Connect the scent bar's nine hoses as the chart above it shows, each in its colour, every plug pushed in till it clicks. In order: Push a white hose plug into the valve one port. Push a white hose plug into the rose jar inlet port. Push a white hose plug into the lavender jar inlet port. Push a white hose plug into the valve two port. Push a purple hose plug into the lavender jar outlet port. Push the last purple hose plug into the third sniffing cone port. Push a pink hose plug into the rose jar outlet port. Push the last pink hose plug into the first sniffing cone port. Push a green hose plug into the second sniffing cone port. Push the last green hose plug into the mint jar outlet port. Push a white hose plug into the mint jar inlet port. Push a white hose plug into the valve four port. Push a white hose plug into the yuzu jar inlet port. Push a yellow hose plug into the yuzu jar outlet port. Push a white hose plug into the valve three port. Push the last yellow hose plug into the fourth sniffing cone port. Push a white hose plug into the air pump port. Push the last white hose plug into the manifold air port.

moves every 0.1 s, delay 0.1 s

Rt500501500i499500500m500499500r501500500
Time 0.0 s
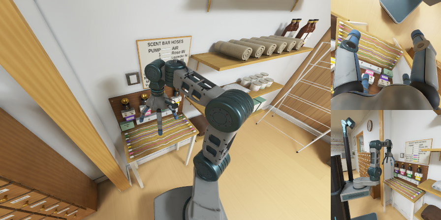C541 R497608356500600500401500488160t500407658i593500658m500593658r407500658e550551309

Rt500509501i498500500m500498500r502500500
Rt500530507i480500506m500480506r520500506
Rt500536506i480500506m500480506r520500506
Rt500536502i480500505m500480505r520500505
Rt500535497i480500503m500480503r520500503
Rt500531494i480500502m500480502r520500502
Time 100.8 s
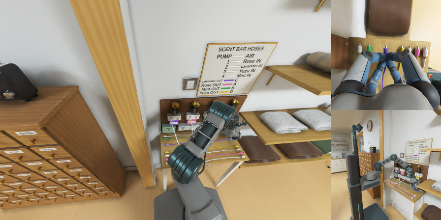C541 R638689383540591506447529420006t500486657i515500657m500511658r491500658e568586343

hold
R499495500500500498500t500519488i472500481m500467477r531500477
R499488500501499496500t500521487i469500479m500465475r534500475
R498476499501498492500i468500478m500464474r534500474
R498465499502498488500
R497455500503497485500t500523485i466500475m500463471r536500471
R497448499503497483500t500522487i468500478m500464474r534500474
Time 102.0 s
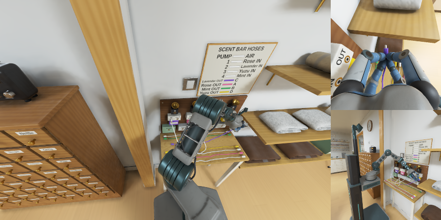C541 R638651383574565518472554420006t500486657i515500657m500511658r491500658e546570331

R502446502504497483500t500528481i460500468m500457463r541500463
R504448504505497483500t500528480i459500467m500456462r542500462
R505448504505497483500t500529480i459500466m500456461r543500461
R506448504505497483500t500530479i458500465m500455460r543500460
R506448505505497484500t500525483i463500472m500460468r538500468
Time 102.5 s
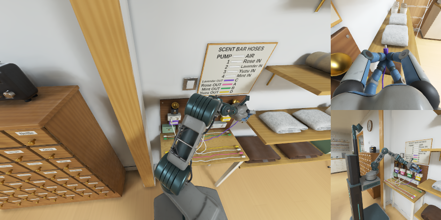C541 R639622384589537527496566425005t500486657i515500657m500511658r492500658e537564324

R507448505505497485500t500524484i464500473m500461469r537500469e494497491
R507449504504497486500i465500474m500462470r536500470e496498492
R506451503504498488500t500523485i466500475m500463471r536500471
R507455503503499491500t500522487i468500478m500465474r534500474
R506459502502499494500
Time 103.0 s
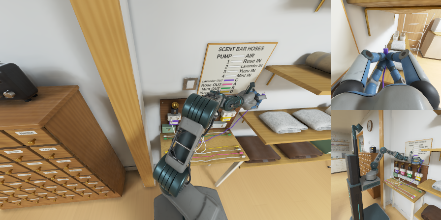C541 R643594387593511534517570431005t500486657i515500657m500511658r491500658e535562320

R505461501502500495500
R504468501502500496500
R503475501
R502481500
R500485500
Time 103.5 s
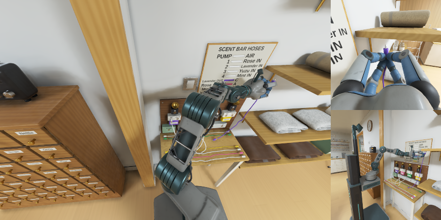C542 R645575387594502534523570433005t500486657i515500657m500511658r491500658e534559318

R500489500500500499500
R500490500
R500490500
R499490500
R497491499
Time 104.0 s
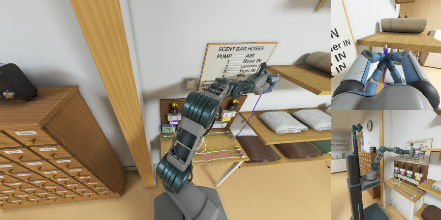C541 R645569387594502534523570433005t500486657i515500657m500511658r491500658e534558317

R496493499
R494494500
R494494500
R493494500
R494494500
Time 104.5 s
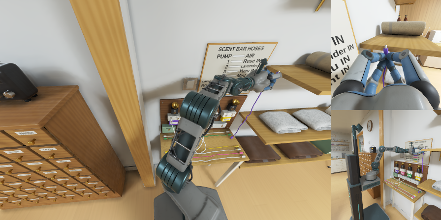C541 R643565387594502534523570433005t500486657i515500657m500511658r491500658e532557316

R495496500
R496497499
R496498499
R497498500
R498499500
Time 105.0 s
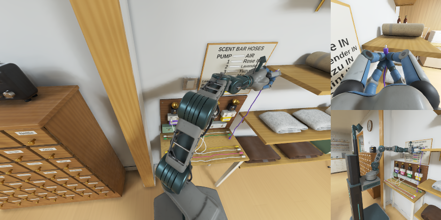C541 R640563387594502534523570433005t500486657i515500657m500511658r491500658e530557315

R499499500
hold
hold
hold
hold
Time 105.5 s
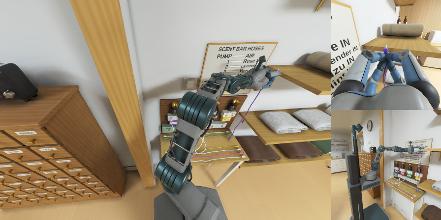C541 R640562387594502534523570433005t500486657i515500657m500511658r491500658e530557315

hold
hold
hold
hold
hold
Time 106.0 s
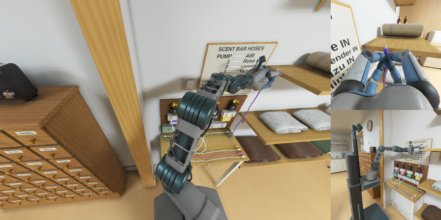C541 R640562387594502534523570433005t500486657i515500657m500511658r491500658e530557315

hold
hold
hold
hold
hold
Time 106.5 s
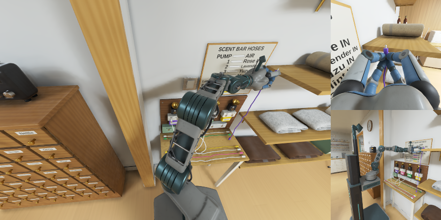C541 R640562387594502534523570433005t500486657i515500657m500511658r491500658e530557315

hold
hold
R500499500
hold
R500499500
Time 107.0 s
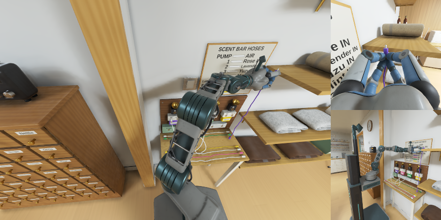C541 R640562387594502534523570433005t500486657i515500657m500511658r491500658e530557315

hold
hold
hold
R500501500
R500502500
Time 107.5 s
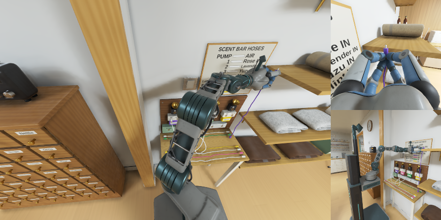C541 R640562387594502534523570433005t500486657i515500657m500511658r491500658e530557315

hold
R500501500
hold
hold
hold
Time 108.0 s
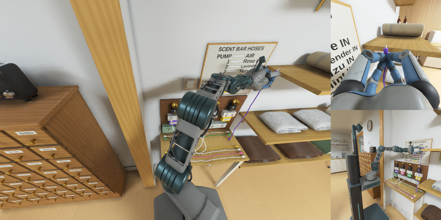C541 R640563387594501534523570433005t500486657i515500657m500511658r491500658e530557315

hold
hold
hold
hold
hold
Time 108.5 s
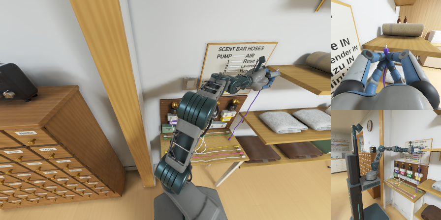C541 R640563387594502534523570433005t500486657i515500657m500511658r491500658e530557315

hold
hold
hold
hold
hold
R497505499500499501500
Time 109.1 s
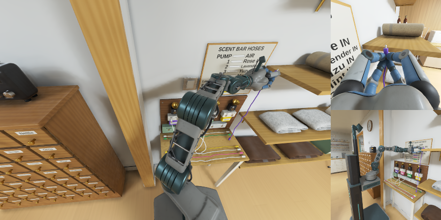C541 R640563387594502534523570433006t500486657i515500657m500511658r491500658e530557315

R493510498499498503500
R484519497498497505500
R476526496497495507500
R468531495496492509500
R462532493495490510500t500525484i464500473m500461469r538500469
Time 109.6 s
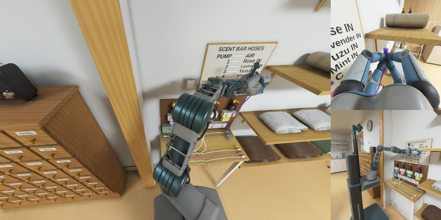C542 R632572386591510540522570432005t500486657i515500657m500511658r491500658e526555310

R457532492495489510500t500523485i466500475m500463471r536500471
R455530492495488510500t500526482i463500471m500459467r539500467
R455529492494487510500t500528480i459500467m500456462r542500462
R455528492493487509500t500530479i458500465m500455460r544500460
R456526492493486509500
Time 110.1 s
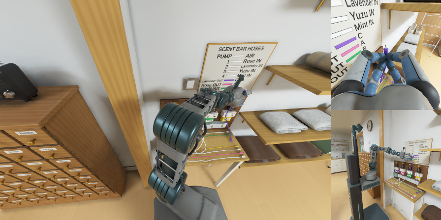C541 R608589382577529557525567431005t500486657i515500657m500511658r492500658e514552294

R457525492493486509500
R459523491492485508500
R460522491491484508500e488499478
R461520490491484508500
R462519490491484507500
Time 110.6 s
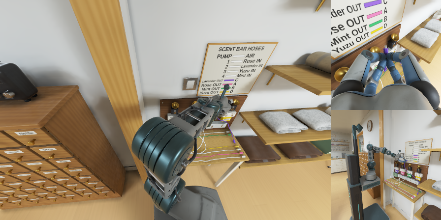C541 R585602377554548569535562430005t500486657i515500657m500511658r492500658e505551280

R463519492491483506500
R464520492490483506500
R464519491489484505500
R464520492489484505500
R465522493489484505500
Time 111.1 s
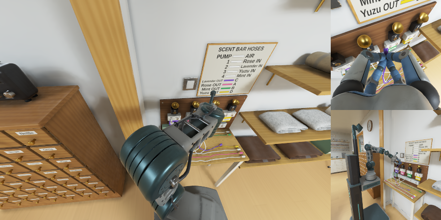C541 R564613372528564571550554432005t500486657i515500657m500511658r492500658e501551274

R467523493489484504500
R467524492488484503500
R466525492488484502500t500528481i460500468m500457464r541500464
R466526493488484502500t500528480i459500466m500456462r541500462
R468528495488485502500t500528481i460500468m500457464r541500464
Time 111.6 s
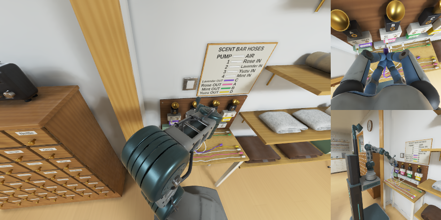C541 R546626367505579561566543439005t500486657i515500657m500511658r492500658e502551274

R472532501488488504500t500523485i466500475m500463471r535500472
R475535506489490506500t500522487i468500478m500465474r533500475
R482534513491494507500
R487530518493497508500
R492520520496499506500t500524484i464500473m500461469r536500470
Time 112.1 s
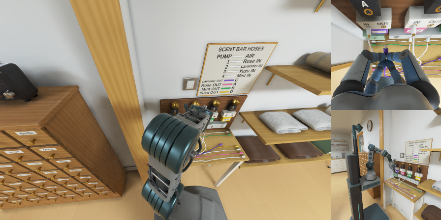C541 R532643370488589544574538444005t500486657i515500657m500511658r492500658e509551284

R496511519498500503500t500527481i461500469m500458464r540500465
R498504514t500530478i458500464m500455459r543500460
R499501509t500528481i460500468m500457464r540500464
Rt500523486i466500476m500463472r534500473
Rt500522487i468500478m500465474r533500475
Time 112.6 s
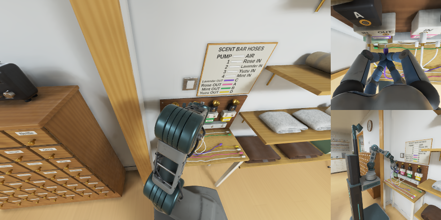C542 R530648377484590541572539443005t500486657i515500657m500511658r492500658e515553295

hold
Rr533500474
hold
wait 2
R500499502498500501500
R499498504496500500500
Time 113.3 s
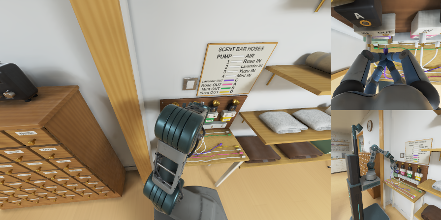C541 R530648377484590541572539443005t500486657i515500657m500511658r492500658e515553295

R499497508493501500500
R499496511490501500500
R499496512489501500500
R500496512491501499500
R499497509495501500500
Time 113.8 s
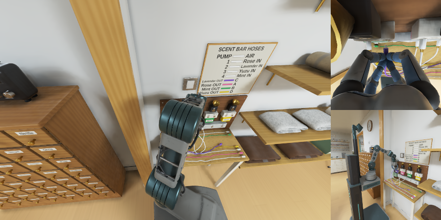C542 R529646382484595527571530436005t500486657i515500657m500511658r492500658e517555302

R499499507498500500500
R500500506501500500500
R500500505503500500500
R500499503504500500500t500523485i466500475m500463472r534500472
R500499503504500500500t500526483i462500471m500460467r538500468
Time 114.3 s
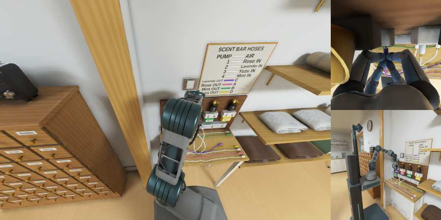C541 R529646385485595526571529436005t500486657i515500657m500510658r493500658e518556306

Rt500528480i459500466m500457462r541500463
R500499503502500500500t500530479i458500464m500456460r542500461
hold
Rm500456460
hold
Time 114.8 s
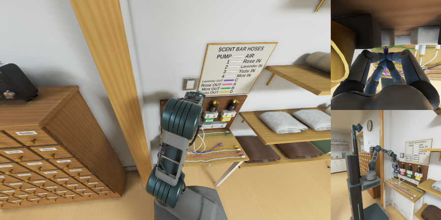C541 R529646385485595528571530436004t500486657i515500657m500510658r493500657e517555305

hold
R500498504
R500497506
R499497509
R499497512
R499498513
R499498514
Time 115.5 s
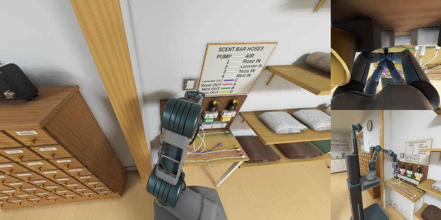C541 R529646386485595527571530436004t500486657i515500657m500510658r493500657e518556307

hold
R499498511
hold
hold
R499498509
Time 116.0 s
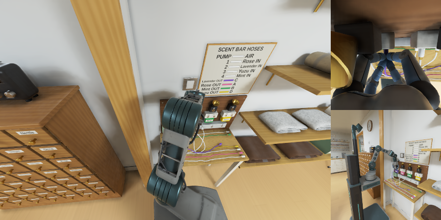C541 R529646387484595528571530437004t500486657i515500657m500510658r493500657e518556308

R499497507
R500497505
R500496503
hold
hold
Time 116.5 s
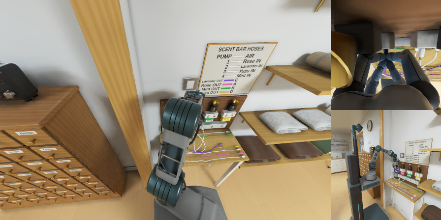C541 R529645386485595528571530437004t500486657i515500657m500510658r493500657e518556306

R499496506
R499496509e500506504
R499496512e500505503
R499497513
R499497514
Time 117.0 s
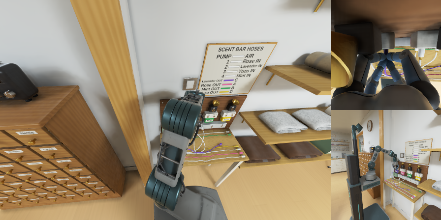C541 R529645387485595528571530437005t500486657i515500657m500510658r493500657e518557307

hold
hold
hold
R499497509502501500500
R499498506
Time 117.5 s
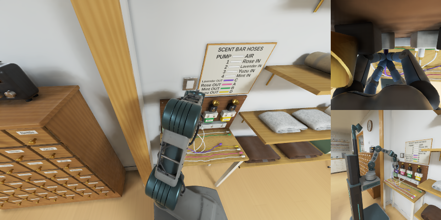C541 R529645387484595528571530437005t500486657i515500657m500510658r493500657e518557308

R500499502
R500499499
R500499498
hold
hold
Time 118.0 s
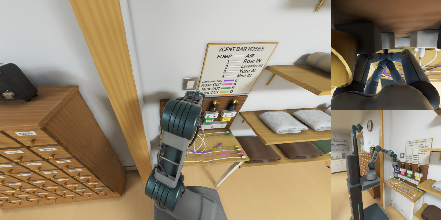C542 R529646386485594529571531437005t500486657i515500657m500510658r493500657e517556305

hold
hold
Rt500528480i459500466m500457462r540500463
R500499498t500517489i473500481m500473479r524500480
Rt500500497i495500495m500498494r499500495
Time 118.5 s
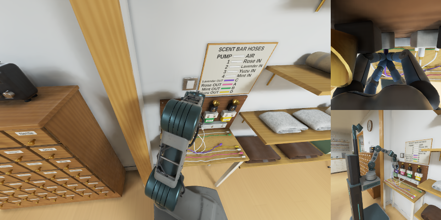C542 R529646386485594529571531437005t500486657i515500657m500511658r493500657e517556305

Rt500491500i507500500m500511499r485500500
Rt500490501i509500501m500513500r483500501
Rt500490502
Rt500493502i504500501m500505501r494500501
Rr499500500
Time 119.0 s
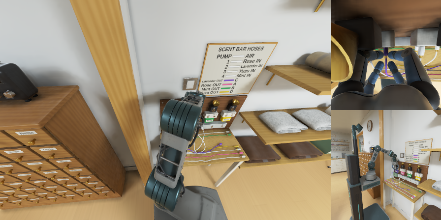C541 R529645385485594530571531437025t500478657i522500657m500522657r477500657e517556305

Rm500499500r501500500
R500498500
R501496497t500498500
R502493492t500499500
R503490484t500502500
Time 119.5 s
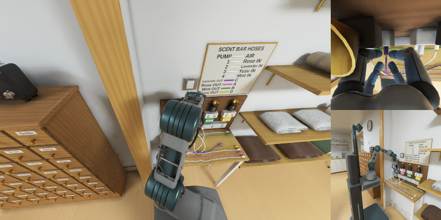C542 R529644384485594530571532437030t500473658i523500657m500523657r477500657e517556303

R504487476500501499500t500503499
R507485470500502497500
R511483467500504496500
R516483466500508495500t500501500
R522483468501513494500
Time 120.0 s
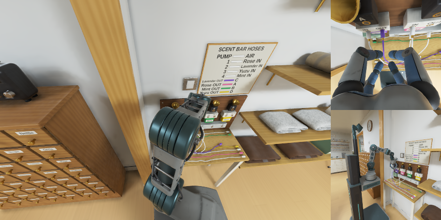C541 R534637370490594531569529434027t500476657i523500657m500523657r477500657e512552291

R529485473501516493500
R536492482500517494500
R541501492499518496500
R546509501499519498500
R550514506500519499500
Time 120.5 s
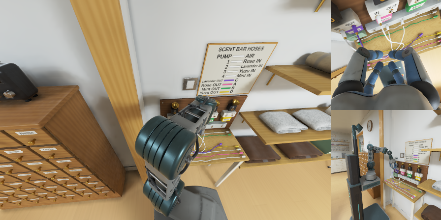C541 R552633361508594533549525416027t500477657i523500657m500523657r477500657e507551281

R551516508500519499500
R551516509500519499500
R552516510500519499500
R552517511500519499500
R550519511500519499500e531512530
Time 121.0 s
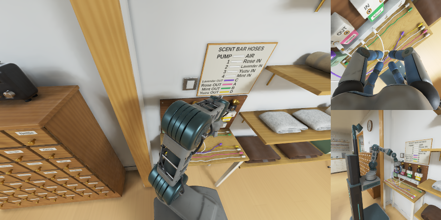C541 R579641365519594527517524404027t500477657i523500657m500523657r477500657e519553297

R545522509500518499500
R536527507500516499500
R529533507500513499500
R520539506499511499500
R514542504498510498500
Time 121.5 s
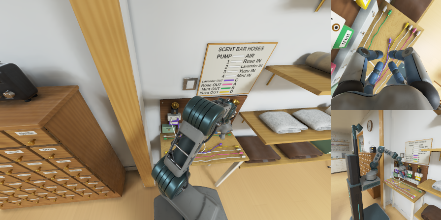C541 R599656369526594519490523403027t500477657i523500657m500523657r477500657e534559312

R512544503498509498500
R511544503499509498500
R512545503499509499500
R511543504499509499500
R510539504498508499500
